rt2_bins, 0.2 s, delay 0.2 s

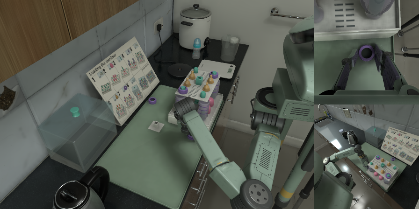R 513 3 892, -11 -39 -91, -97 26 0, 42. Base. Camera 461 786 1701, 20 -75 -64, -97 -24 -2

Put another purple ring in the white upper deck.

0 128 128 130 128 128 128 191 128 128 128
